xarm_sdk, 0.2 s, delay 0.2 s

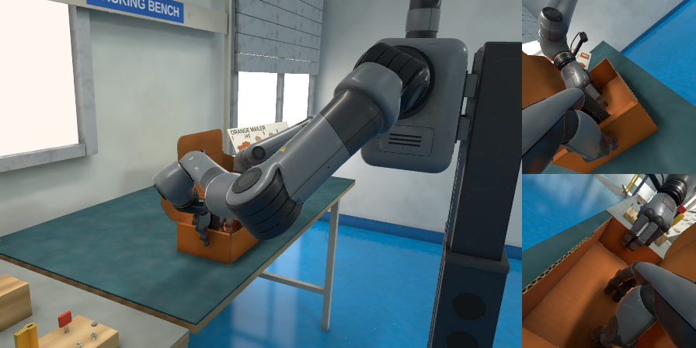R 512 -67 839, 0 0 -100, 6 100 0, 52, tips 17 12 124, 27 82 124, 6 80 124, -13 40 66. L 494 101 876, 0 -12 -99, -1 99 -12, 4, tips 17 -38 123, 25 -58 124, 6 -60 124, -14 -43 56. Base. Camera -16 931 1299, 39 -89 -24, -91 -41 4
right.set_servo_cartesian([511.9, -67.1, 838.7, -179.8, 0.1, 176.4])
right.set_gripper_position(460)
right.move_thumb(16.8, 12.3, 123.6)
right.move_index(26.8, 81.9, 124.4)
right.move_middle(5.6, 79.5, 124.2)
right.move_ring(-13.1, 40.4, 65.7)
left.set_servo_cartesian([494.1, 101.4, 876.2, -173.3, 0.0, -179.2])
left.set_gripper_position(38)
left.move_thumb(16.7, -38.3, 122.7)
left.move_index(24.5, -58.5, 124.3)
left.move_middle(5.6, -59.8, 123.8)
left.move_ring(-13.6, -42.8, 56.1)
base.move(0.0, 0.0, 0.0)

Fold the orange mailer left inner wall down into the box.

right.set_servo_cartesian([510.7, -70.6, 826.7, -179.6, -0.4, 176.5])
right.set_gripper_position(447)
right.move_thumb(16.8, 13.2, 123.8)
right.move_index(26.9, 80.4, 124.6)
right.move_middle(5.6, 80.4, 124.8)
right.move_ring(-13.2, 40.4, 64.9)
left.set_servo_cartesian([495.8, 99.7, 859.7, -173.4, -0.3, -179.2])
left.set_gripper_position(0)
left.move_thumb(17.8, -48.6, 119.7)
left.move_index(24.0, -51.9, 121.8)
left.move_middle(5.6, -55.8, 122.0)
left.move_ring(-13.4, -42.5, 56.4)
